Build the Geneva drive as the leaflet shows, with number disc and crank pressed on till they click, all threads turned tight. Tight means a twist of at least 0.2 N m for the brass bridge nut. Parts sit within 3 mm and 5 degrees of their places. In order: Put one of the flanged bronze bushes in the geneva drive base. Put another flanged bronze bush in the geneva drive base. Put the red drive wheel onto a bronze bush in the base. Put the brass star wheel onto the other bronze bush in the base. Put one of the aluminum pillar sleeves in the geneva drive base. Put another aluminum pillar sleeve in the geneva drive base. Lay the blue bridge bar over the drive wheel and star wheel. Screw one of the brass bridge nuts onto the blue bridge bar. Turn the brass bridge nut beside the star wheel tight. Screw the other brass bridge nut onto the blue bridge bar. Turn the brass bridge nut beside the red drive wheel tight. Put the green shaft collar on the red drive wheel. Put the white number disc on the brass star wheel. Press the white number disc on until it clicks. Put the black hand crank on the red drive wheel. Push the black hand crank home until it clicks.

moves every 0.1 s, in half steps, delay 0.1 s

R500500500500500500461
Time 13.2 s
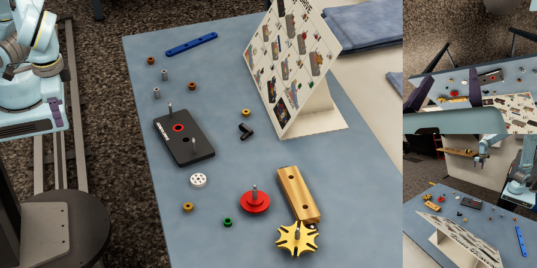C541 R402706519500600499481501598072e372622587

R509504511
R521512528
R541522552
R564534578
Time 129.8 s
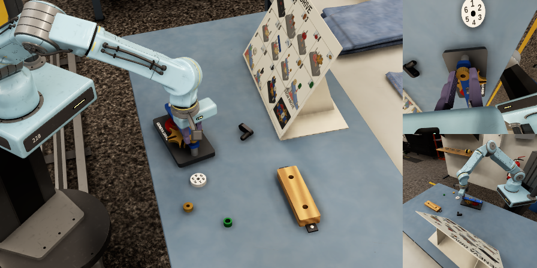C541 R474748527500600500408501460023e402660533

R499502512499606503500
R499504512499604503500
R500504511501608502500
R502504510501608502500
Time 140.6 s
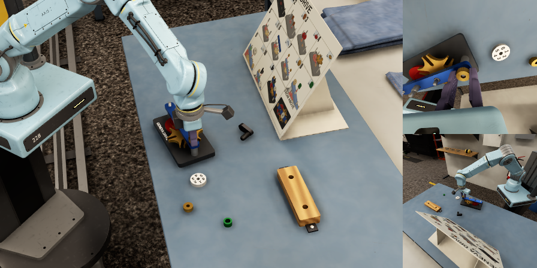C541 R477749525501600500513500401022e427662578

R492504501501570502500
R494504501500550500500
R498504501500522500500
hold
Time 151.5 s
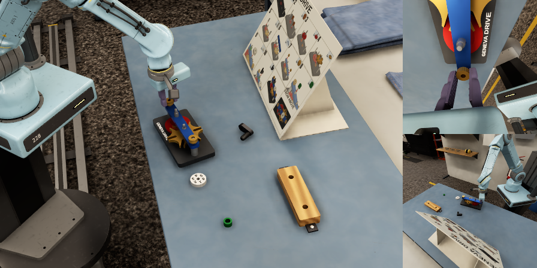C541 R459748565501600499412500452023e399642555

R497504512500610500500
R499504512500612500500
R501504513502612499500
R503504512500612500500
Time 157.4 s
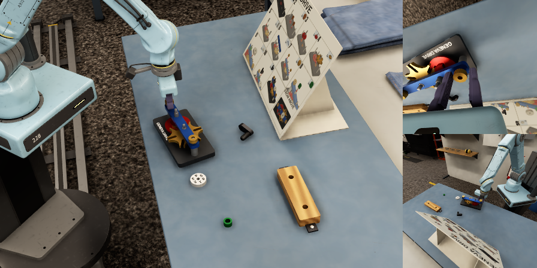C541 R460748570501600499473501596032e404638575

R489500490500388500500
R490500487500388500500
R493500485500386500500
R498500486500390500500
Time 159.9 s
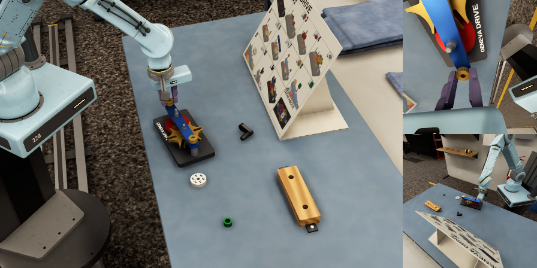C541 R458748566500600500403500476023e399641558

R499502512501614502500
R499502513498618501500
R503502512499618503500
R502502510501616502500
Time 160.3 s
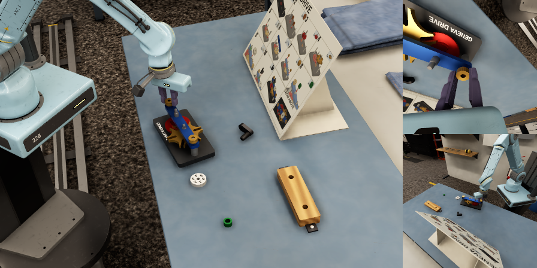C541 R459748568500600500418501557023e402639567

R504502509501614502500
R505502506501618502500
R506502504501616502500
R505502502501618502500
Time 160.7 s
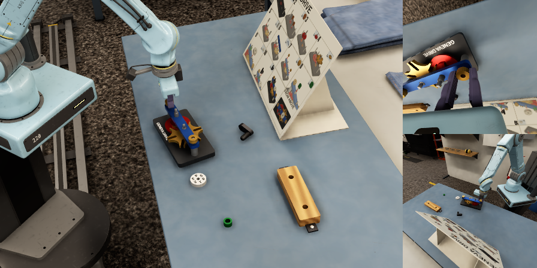C541 R461748569501600500491500600022e404638576

R506502499501618502500
R505502498501618502500
R503502497501616502500
R503502497501616502500
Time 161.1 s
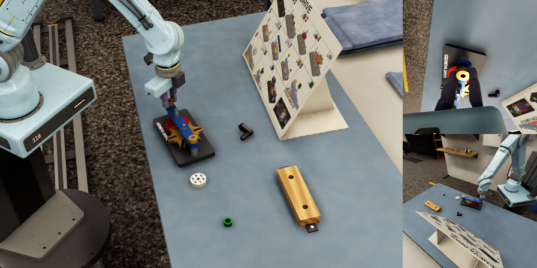C541 R463748568501600499571500570022e407639584

R502502495501618502500
R499504494501618502500
R497504493501618502500
R495504494501616502500
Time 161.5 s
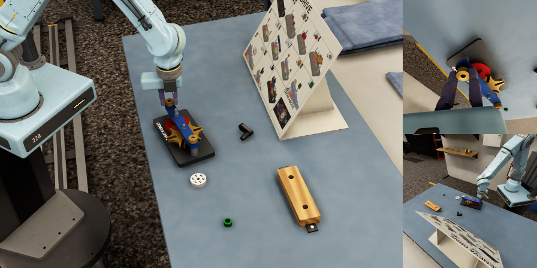C541 R464748566500600499600500490022e410641592

R493504494501618502500
R491504495501616502500
R490504498499616503500
R488504499498616501500
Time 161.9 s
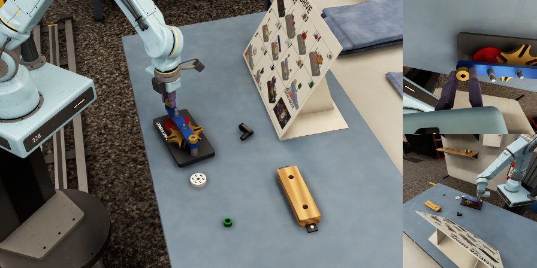C541 R462748564500600500556500417022e413643600

R487504501498618501500
R487504501500618500500
R488504503498614501500
R491504504498584501500
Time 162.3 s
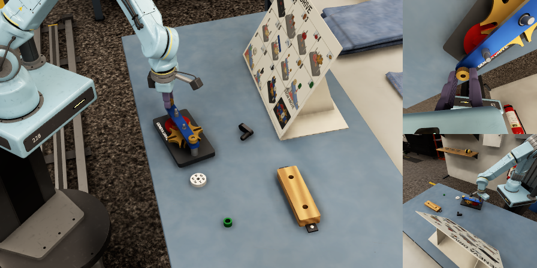C541 R460748564500600500472500404022e415648611

R495504502498538501500
hold
hold
R500500500500500500500
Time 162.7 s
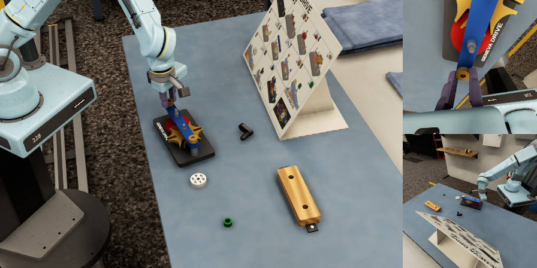C541 R459748564500600500438500422022e416650616

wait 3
R500500500500500500510
R500500500500500500509
hold
hold
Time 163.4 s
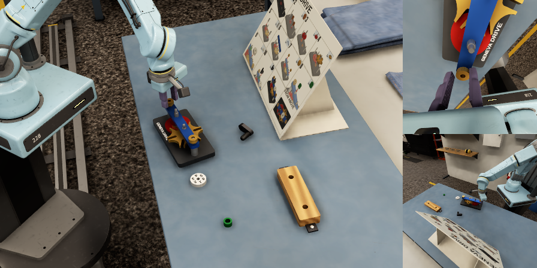C541 R459748564500600500438500422032e416651616

R500500500500494500500
R502502495500456500500
R507504490500410500500
R511502491500388500500
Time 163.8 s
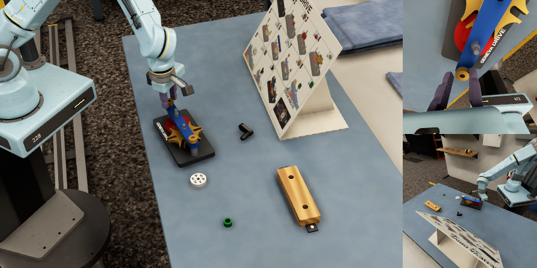C541 R459748564500600500458500409032e416650614

R514500496500388500500
R516498501502386499500
R515500504503384501500
R512500508501386502500
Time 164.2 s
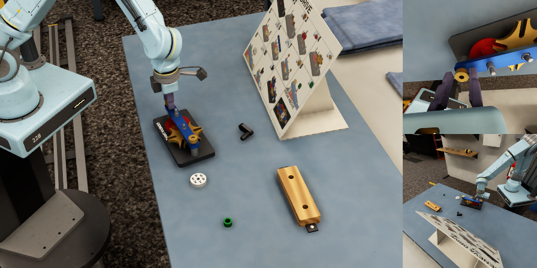C541 R462749563500600500543500410032e414645603

R512500512500388500500
R508500514502386499500
R504500514502386499500
R500498515502384499500
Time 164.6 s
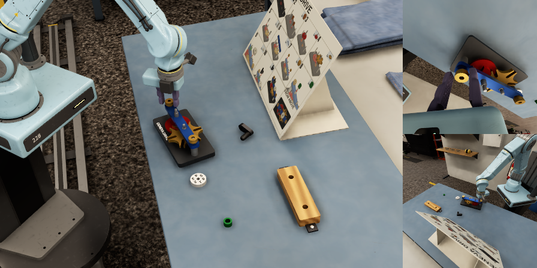C541 R465749566500600500596500474032e412642594

R499500516500384500500
R496500515500386500500
R491500515500386500500
R490500511502386499500
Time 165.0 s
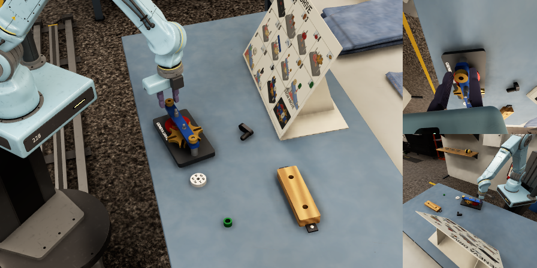C541 R464749569500600500581500558032e409640587

R486500508503386501500
R485500505500384500500
R486498502500386500500
R485500500500384500500
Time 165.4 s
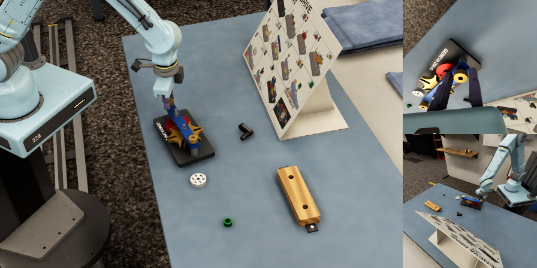C541 R461749571500600500508500600032e406639579

R485500496502386499500
R486500493502388499500
R488500488500386500500
R490500487500386500500
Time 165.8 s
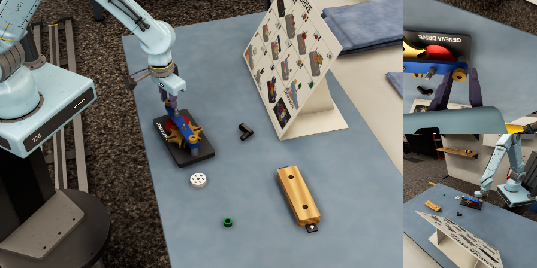C541 R458749570500600500429500570032e402638570

R493500485502386499500
R498500486503390501500
R501500487500392500500
R504500485500392500500
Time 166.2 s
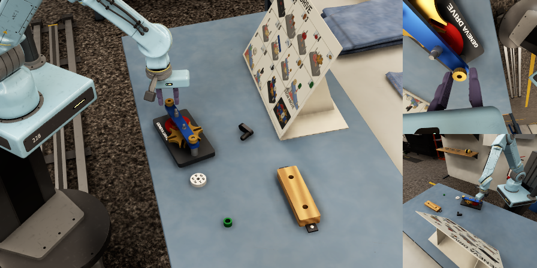C541 R457749566499600500400499492032e400640560

R507500486500390500500
R509500487502392499500
R509500491503396501500
R508500494501418502500
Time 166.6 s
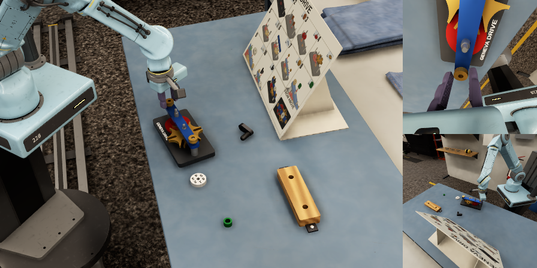C541 R458748564500600500438500421032e398643551

R507500497500460500500
hold
hold
hold
hold
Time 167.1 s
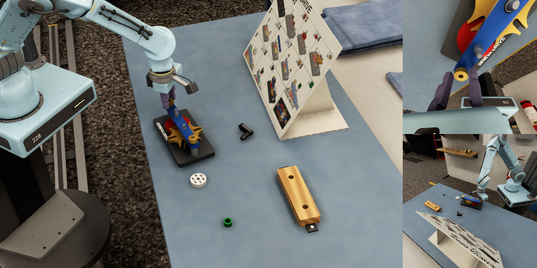C541 R459748563500600500462500407032e398646547

R502500504500500500468
R502500505502500499500
hold
R498500501500508500500
R495500502500544500500
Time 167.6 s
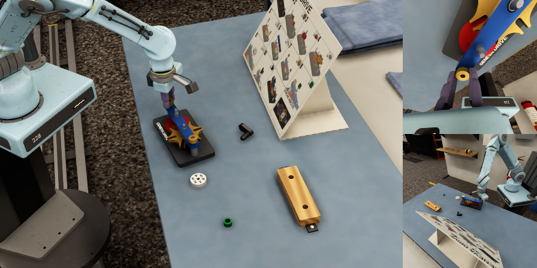C541 R460748564500600500462500407023e399646547

R492502506500584500500
R491502509498604501500
R491502509498608501500
R493502510500608500500
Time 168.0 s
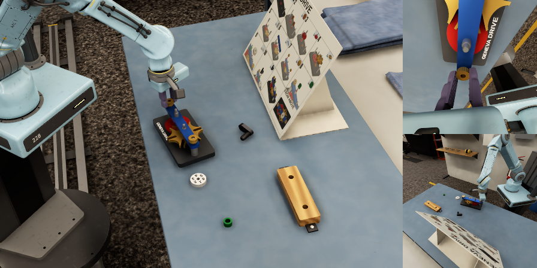C541 R459748565500600500420500440022e399643553

R494502511501612502500
R497502512501612502500
R499502512501614502500
R501502513501614502500
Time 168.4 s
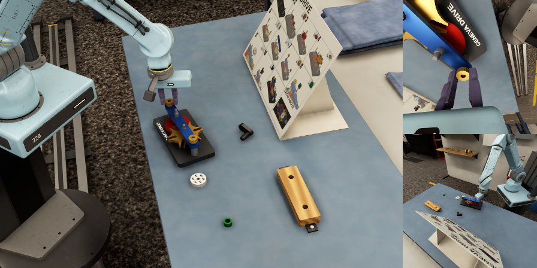C541 R458748567501600500402501519022e400640562

R503502512499618503500
R504502509500618504500
R506502508501616502500
R507502506501616502500
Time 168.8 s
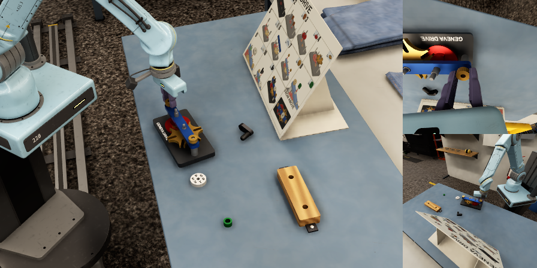C541 R460748569501600500451501587022e403638571

R506502504501618502500
R507504501501618502500
R506504499501616502500
R505504498501614502500
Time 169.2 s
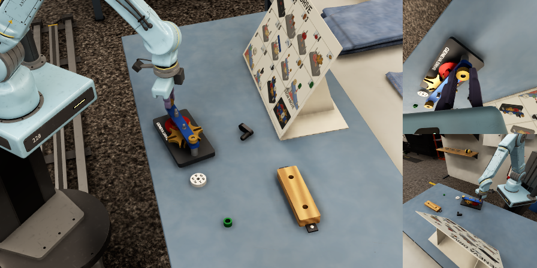C541 R462748569501600499536500593022e406639580

R505504496503614501500
R504504494503618501500
R501504493503618501500
R499504494501616502500
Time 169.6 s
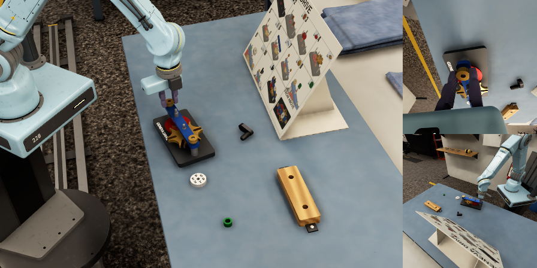C541 R464748567501600499594500533022e409640587

R497504493501616502500
R495504494501616502500
R492504493501616502500
R490504493501618502500
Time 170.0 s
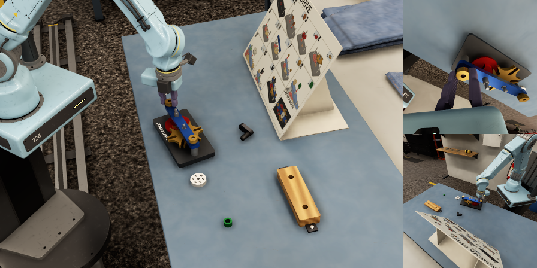C541 R463748565500600500586499449022e411642595

R489504496501614502500
R488504499500616500500
R487504499500616500500
R487504501501618502500
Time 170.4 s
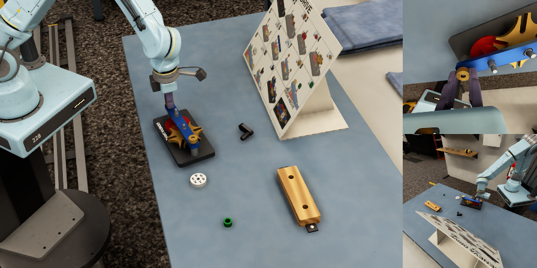C541 R461748564500600500516500401022e414645605

R486504504501616502500
R491504504500584500500
R495504502498536501500
R497504499
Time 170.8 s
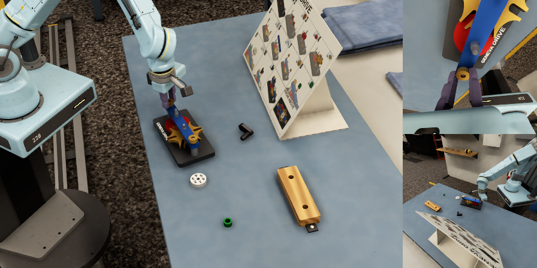C541 R459748564501600500441501419022e416650615

R497504499
hold
hold
R500500500500500500500
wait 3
R500500500500500500510
R500500500500500500509
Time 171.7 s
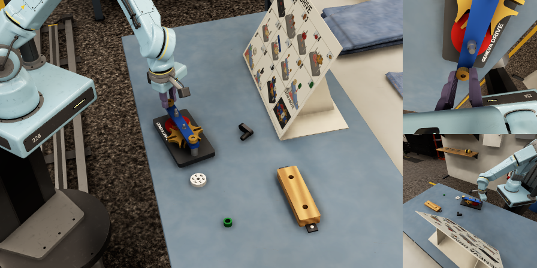C541 R459748564501600500438501421022e416650616

hold
hold
R500500500500494500500
R502502495500456500500
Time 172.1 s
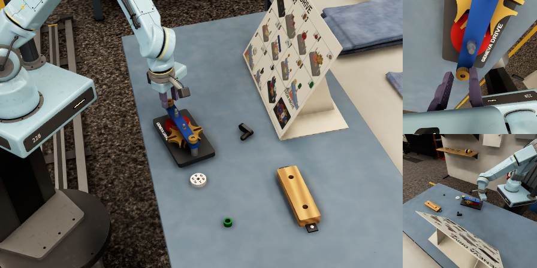C541 R459748564501600500438500421032e416650616

R506504489500412500500
R511502491500392500500
R514500498500384500500
R514500502500386500500
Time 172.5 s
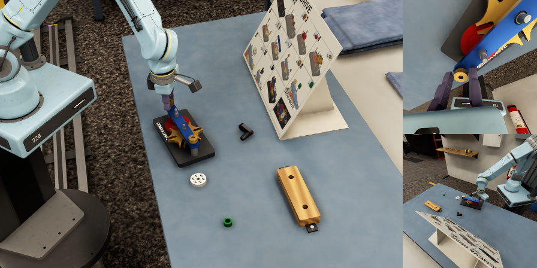C541 R460749563500600500489500401032e415647608

R515500504502384499500
R512500508502386499500
R512498512500384500500
R508500514500386500500
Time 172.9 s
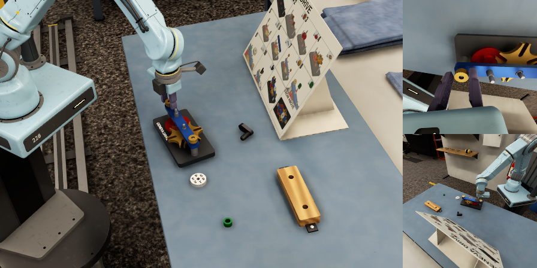C541 R463749564500600500569500428032e413643598

R505500515500386500500
R500500515500384500500
R499500516500388500500
R496500515502386499500
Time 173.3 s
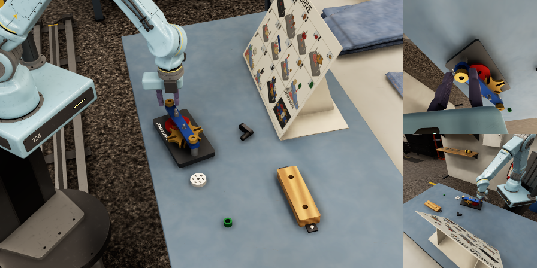C541 R465749567500600500600500507032e411641590

R491500513502384499500
R487500510500384500500
R488500508500386500500
R487500506500388500500
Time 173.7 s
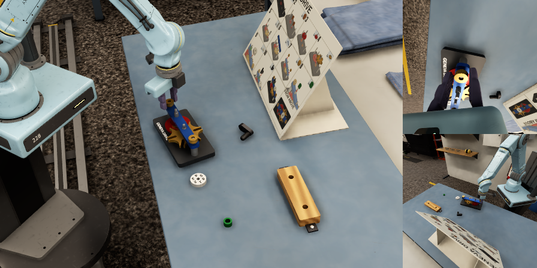C541 R463749570500600500558500582032e407639582

R486500502499386498500
R485498500502388499500
R483500497502386499500
R485500491500388500500
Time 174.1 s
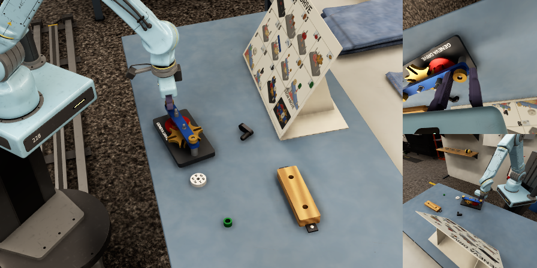C541 R460749571500600500475500597032e404638574

R489500490500386500500
R492500488500384500500
R493500485502386499500
R495500485502388499500
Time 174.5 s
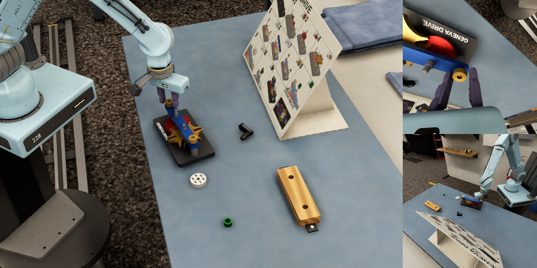C541 R457749568500600500410500543032e401639565

R499500483502390499500
R504500485499390498500
R507500486499390498500
R510500489500394500500
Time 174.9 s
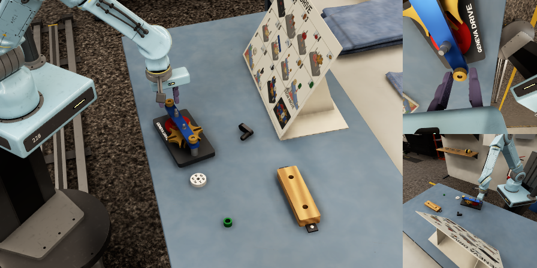C541 R457749565500600500408500461032e399642555

R511500491500394500500
R508500494500420500500
R505500498500462500500
hold
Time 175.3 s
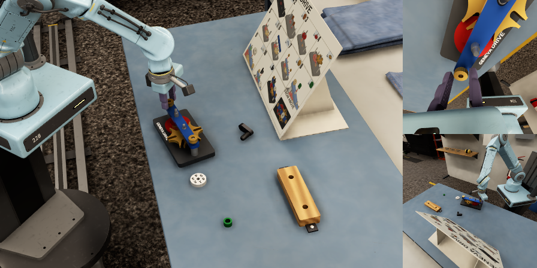C541 R459749563500600500458500409032e398646547

hold
hold
hold
R502500504501500502469
R502498505
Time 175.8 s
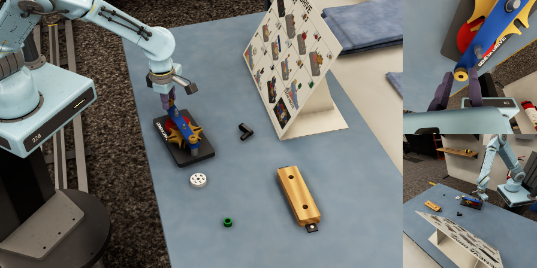C541 R459749563500600500462500408032e398646547

hold
R498500501502508499500
R495500502500544500500
R492500506500582500500
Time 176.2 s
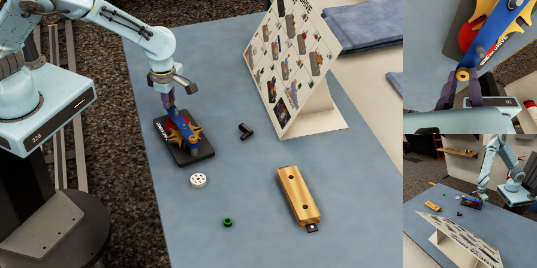C541 R460749564500600501456500410023e399646547

R491500509500602500500
R491500509501608502500
R492500510499610503500
R494500511499612503500
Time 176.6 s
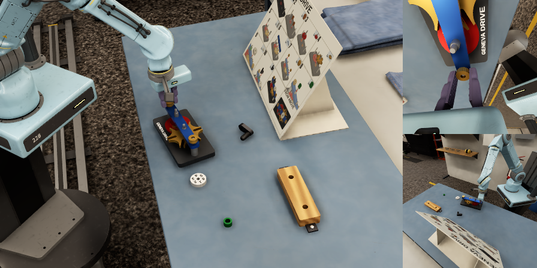C541 R458749566500600501406500466023e399643554

R497500512499608503500
R499500512499610503500
R500500511499610503500
R502500510499612503500
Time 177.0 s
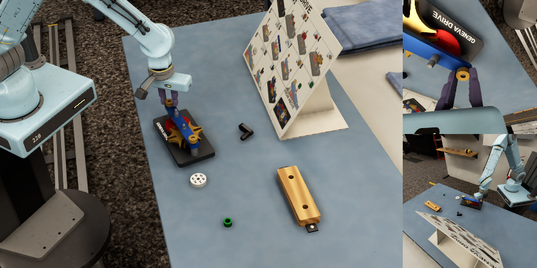C541 R459749568501600500411500546023e401640563

R502500510500610504500
R504500509502610504500
R505500506501612502500
R506502504502610504500
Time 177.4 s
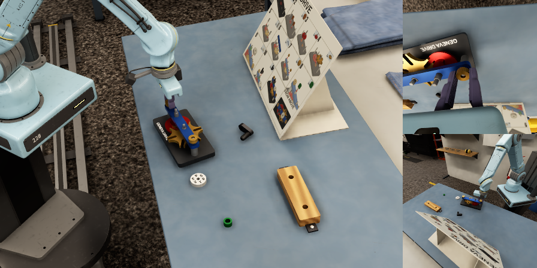C541 R461749569501600500474500597023e404639572

R506502504502610504500
R507502501502612504500
R506502499502612504500
R505502498501610502500
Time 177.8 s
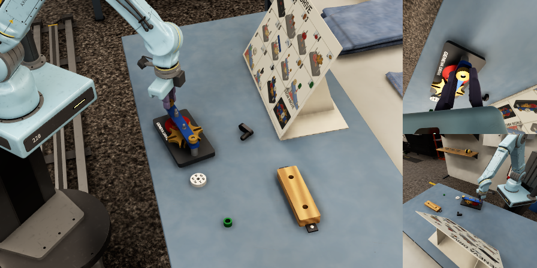C541 R463749569500600500554500584023e407639580

R505502496499608503500
R502502495499610503500
R501502493501612502500
R499502492501612502500
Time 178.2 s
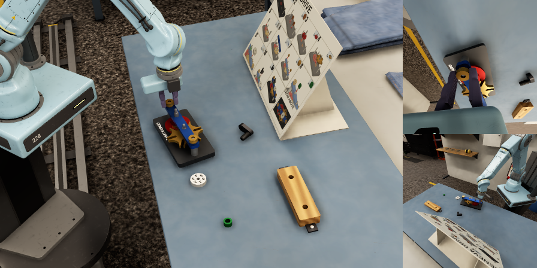C541 R464749567500600500598500518023e409640587

R497502493501612502500
R495502494499610503500
R493502494499612503500
R491502495501610502500
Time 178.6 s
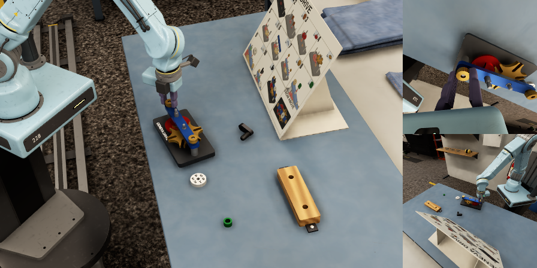C541 R463749564500600500579500439023e412642595

R492502497501594502500
R492502497501578502500
R493502499501572502500
R491502500501568502500
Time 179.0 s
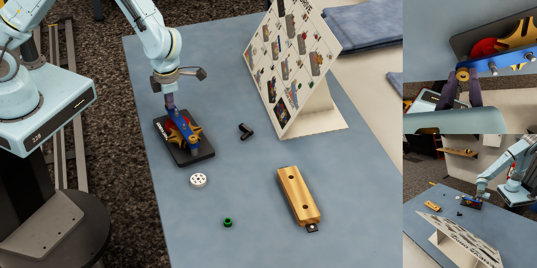C541 R462749564500600500524500403022e414645603

R494502501500544500500
hold
hold
R500502500501502502510
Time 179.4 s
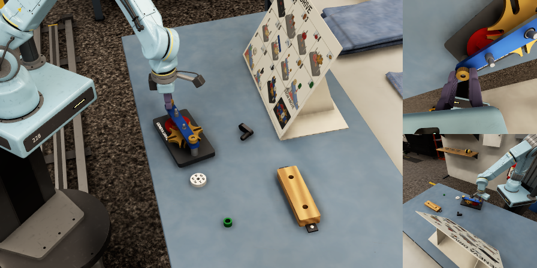C541 R461749564500600500499500400022e414646606

R500502500501502502508
hold
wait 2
R500496500
R500490496
